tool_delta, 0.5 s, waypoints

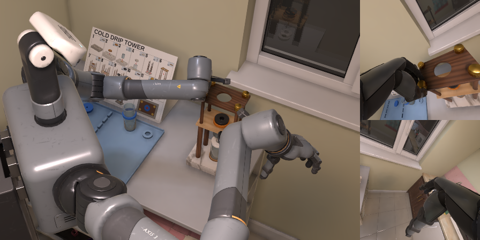R 285 919 733, 0 100 0, 92 0 40, 96, tips 17 -13 122, 29 106 123, 6 107 125, -18 107 121. L 120 1155 1240, 0 100 0, -13 0 -99, 20, tips 17 -27 124, 25 -66 124, 6 -62 125, -13 -40 66. Base. Camera 2315, 2 72 69, 100 -3 0

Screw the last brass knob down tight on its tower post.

R500499500 L499500500499500603480t501488497i500504499m500506497r500500498 B500500501
